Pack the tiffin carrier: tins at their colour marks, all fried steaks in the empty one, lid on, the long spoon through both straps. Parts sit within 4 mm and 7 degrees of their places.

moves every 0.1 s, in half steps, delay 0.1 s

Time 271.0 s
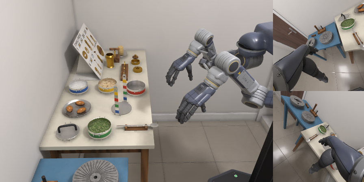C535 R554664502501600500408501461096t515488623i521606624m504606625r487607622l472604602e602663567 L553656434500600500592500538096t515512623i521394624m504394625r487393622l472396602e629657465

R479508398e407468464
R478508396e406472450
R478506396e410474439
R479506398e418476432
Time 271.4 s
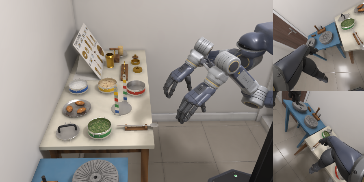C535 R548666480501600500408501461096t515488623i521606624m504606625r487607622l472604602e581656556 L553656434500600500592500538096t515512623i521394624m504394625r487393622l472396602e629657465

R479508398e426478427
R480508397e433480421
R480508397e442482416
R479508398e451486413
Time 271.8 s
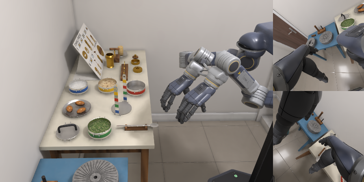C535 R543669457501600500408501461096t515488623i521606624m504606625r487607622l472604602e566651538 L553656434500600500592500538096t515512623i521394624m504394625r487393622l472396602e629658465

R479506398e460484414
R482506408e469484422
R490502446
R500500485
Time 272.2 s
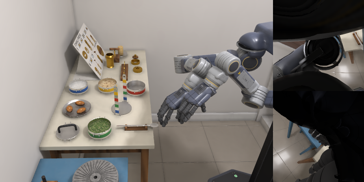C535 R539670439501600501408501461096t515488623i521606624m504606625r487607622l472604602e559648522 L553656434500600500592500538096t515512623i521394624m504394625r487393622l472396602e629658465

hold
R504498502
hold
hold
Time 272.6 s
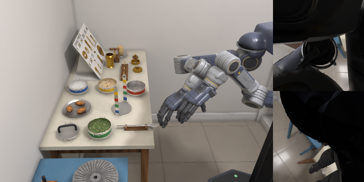C535 R539670439500600500408500461096t515488623i521606624m504606625r487607622l472604602e559648522 L553656435500600500592500538096t515512623i521394624m504394625r487393622l472396602e629657465

L501496492501498503500
L499490487502498505500
L495484481501496507500e483504484
L494478474503494510500e475508477
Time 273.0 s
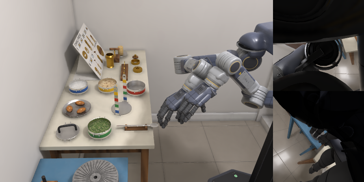C535 R539670439500600500408500461096t515488623i521606624m504606625r487607622l472604602e559648522 L552654432497600501592502540096t515512623i521394624m504394625r487393622l472396602e628658463

L491472464504492512500e472508473
L489464459505492515500e469506470
L489456454503492519500e465506464
L491450449502490520500e462508456
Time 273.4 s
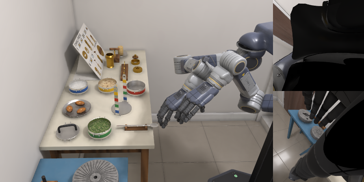C535 R539670439500600500408500461096t515488623i521606624m504606625r487607622l472604602e559648522 L549647424486599503588511546096t515512623i521394624m504394625r487393622l472396602e621659457

L492446445504490523500e460508449
L496444442502492527500e461510443
R503500499 L501440440499492528500e461512437
L505438441498494527500e461510428
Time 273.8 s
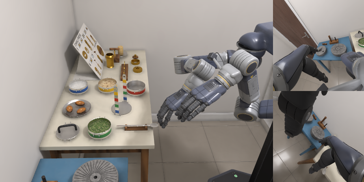C535 R539670439500600500408500461096t515488623i521606624m504606625r487607622l472604602e559648522 L546634411467595502581527552096t515512623i521394624m504394625r487393622l472396602e612661444

L508438443496496526500e464510420
L513440447492496525500e468508415
L517444453489498526500e474510410
L521450459488500523500e480514401
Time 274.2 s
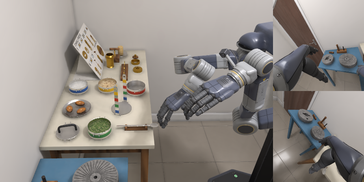C535 R539670439500600500408500461096t515488623i521606624m504606625r487607622l472604602e559648523 L548621400450586495573545551096t515512623i521394624m504394625r487393622l472396602e606663426

L526460463485502520500e488512398
L527470470481506516500e496512394
L529482477480508511500e505512394
L529496482481508505500e514510393
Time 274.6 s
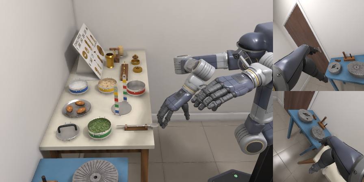C535 R539670439500600500408500461096t515488623i521606624m504606625r487607622l472604602e559648523 L553614393439578486568560542096t515512623i521394624m504394625r487393622l472396602e604666403

L526506485480508501500e523506392
L517508479481510499500e528500395
L510506471483510495500e532492396
L508510469485510494500e541486400
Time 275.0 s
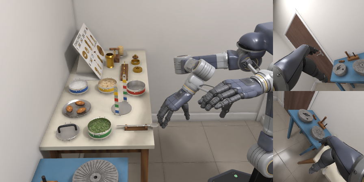C535 R539670439500600500408500461096t515488623i521606624m504606625r487607622l472604602e559648523 L556616388439576478571565527096t515512623i521394624m504394625r487393622l472396602e610666380

L511520468489510491500e550486404
L514532467491508485500e557488409
L517540464492506482500e563486416
L523546464496506479500e569486422
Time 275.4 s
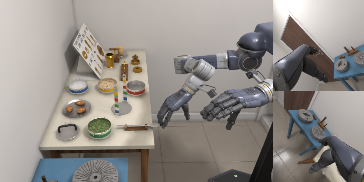C535 R539670439500600500408500461096t515488623i521606624m504606625r487607622l472604602e559648523 L559622380446580475579559518096t515512623i521394624m504394625r487393622l472396602e622662360

L528554464498504478500e574488431
L532558464501502477500e574488440
L536560465505502476500e578486446
L540560467508500475500e577486454
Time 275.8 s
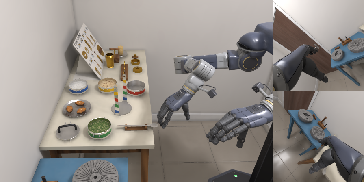C535 R539670439500600500408500461096t515488623i521606624m504606625r487607622l472604602e559648523 L566636372461589477588544517096t515512623i521394624m504394625r487393622l472396602e639659346

L543560468509498473500e577486460
L544558471511498474500e573486469
L547556474512496477500e571488475
L548552479513494479500e566490482
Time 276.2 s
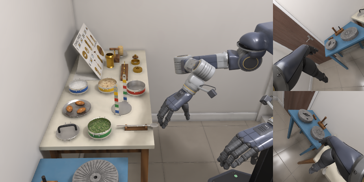C535 R539670439500600500408500461096t515488623i521606624m504606625r487607622l472604602e559648523 L576649366479596484595525521096t515512623i521394624m504394625r487393622l472396602e656657339

L546546482514494482500e562490486
L543540485514496482500e553490492
L539534488513496484500e545490495
L536528491510494487500e541490495
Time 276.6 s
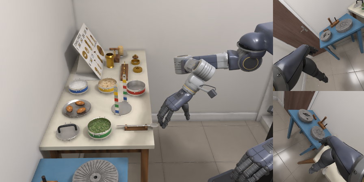C535 R539670439500600500408500461096t515488623i521606624m504606625r487607622l472604602e559648522 L586659363492599493596509527096t515512623i521394624m504394625r487393622l472396602e669655337

L530524495509496489500e534492497
L525518497508496490500e527496498
L518512499507496494500e518496499
L513508501503498497500e511498500
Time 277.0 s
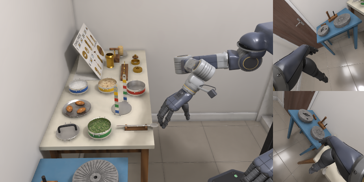C535 R539670439500600500408500461096t515488623i521606624m504606625r487607622l472604602e559648522 L592664362499600499595501530096t515512623i521394624m504394625r487393622l472396602e675654336

L506504500501500498500
hold
hold
hold
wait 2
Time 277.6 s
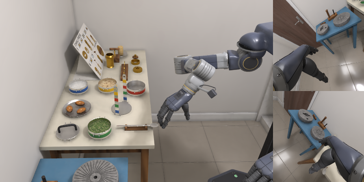C535 R539670439500600500408500461096t515488623i521606624m504606625r487607622l472604602e559648522 L592664361500600500595500530096t515512623i521394624m504394625r487393622l472396602e676654336

L503496503
hold
L503498503
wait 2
R501490503
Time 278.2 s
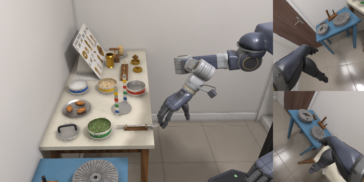C535 R539670439500600500408500461096t515488623i521606624m504606625r487607622l472604602e559648522 L593664362500600500595500530096t515512623i521394624m504394625r487393622l472396602e676653336

R502480501
R502466501
R502456501
R501462503
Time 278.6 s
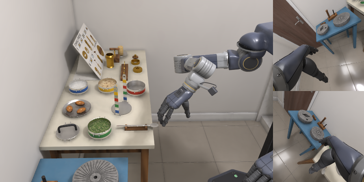C535 R539665439500600500408500461096t515488623i521606624m504606625r487607622l472604602e558645521 L593664362500600500595500530096t515512623i521394624m504394625r487393622l472396602e676653336

R503474503
R504486502
hold
hold
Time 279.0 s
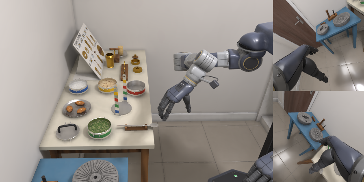C535 R539660439500600500408500461096t515488623i521606624m504606625r487607622l472604602e558643520 L593664362500600500595500530096t515512623i521394624m504394625r487393622l472396602e676654336

hold
R501500503
hold
R500498504
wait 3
B501498499
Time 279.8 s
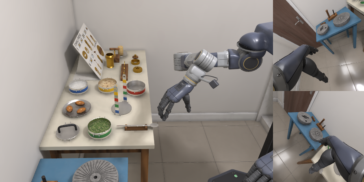C535 R539660439500600500408500461096t515488623i521606624m504606625r487607622l472604602e558643520 L593664362500600500595500530096t515512623i521394624m504394625r487393622l472396602e676653336

B504493497
B507485495
B511477492
R496502509 B515469489
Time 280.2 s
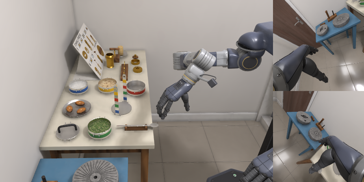C535 R536660443500600500407500462096t515488623i521606624m504606625r487607622l472604602e554643526 L588664365500600500596500529096t515512623i521394624m504394625r487393622l472396602e669653341

B519462487
B522456485
B524451483
B525447481
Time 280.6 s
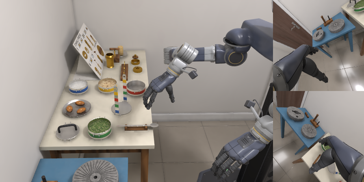C535 R517660466500600500406500467096t515488623i521606624m504606625r487607622l472604602e541643546 L566664385500600500597500525096t515512623i521394624m504394625r487393622l472396602e647653355

B527443480
B529440479
B530439479
B530438478
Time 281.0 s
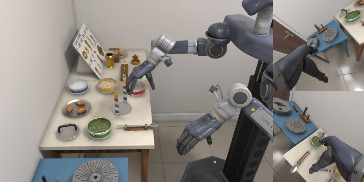C535 R499660491500600500404500472096t515488623i521606624m504606625r487607622l472604602e525643573 L543664408500600500598500519096t515512623i521394624m504394625r487393622l472396602e619653376

B529438478
B529439479
B528442480
B526446481
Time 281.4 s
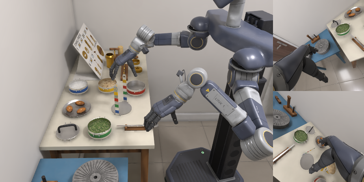C535 R479660522500600500402500479096t515488623i521606624m504606625r487607622l472604602e510643602 L518664437500600500599500513096t515512623i521394624m504394625r487393622l472396602e592653399

B524450482
B522455484
B519461486
B516468489
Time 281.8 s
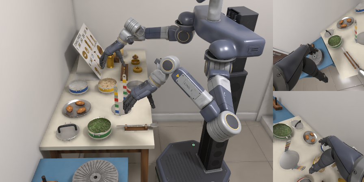C535 R465660549500600500401500484096t515488623i521606624m504606625r487607622l472604602e501643625 L499664461500600500600500507096t515512623i521394624m504394625r487393622l472396602e572653418

B512476491
B508483494
B505491497
hold
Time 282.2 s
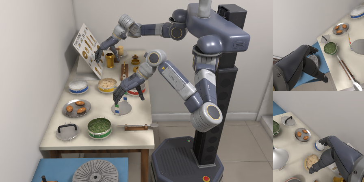C535 R459660561500600500401500486096t515488623i521606624m504606625r487607622l472604602e497643634 L490664472500600500600500505096t515512623i521394624m504394625r487393622l472396602e565653426

hold
hold
hold
hold
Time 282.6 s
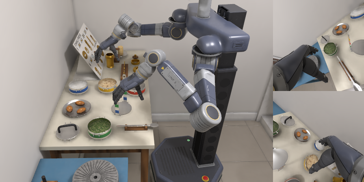C535 R459660560500600500401500486096t515488623i521606624m504606625r487607622l472604602e497643634 L491664471500600500600500505096t515512623i521394624m504394625r487393622l472396602e565653426

hold
Rt500497499i500504498m500501499
Rt500490495i500512494m500508496r500504498l500502499
Rt500482489i500519487m500516490r500512493l499507495
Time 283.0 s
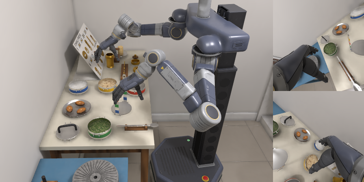C535 R458660560500600500401500486096t515486622i521607624m504607625r487607622l472604602e497643634 L490664472500600500600500505096t515512623i521394624m504394625r487393622l472396602e564654426

Rt501481486i500521485m500517488r500516490l499513490
Rt500486489m500515488r500515489l499514488
Rt497493493i500507493m500510492l498514486
Rt497497497m500505496r500508493
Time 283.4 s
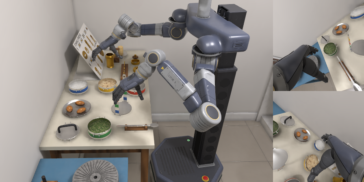C535 R459660560500600500401500486096t515465608i521628609m504627611r487624610l471618591e497643634 L490664472500600500600500505096t515512623i521394624m504394625r487393622l472396602e564653426

Rt500499499l499505494
Rt502503502i500496503m500496503r500496503l501496504
R494504504500498500500t502505504i500495504m500495504r500495504
R481512509500494500500t501504504i500496504m500495504r500495504l501496504
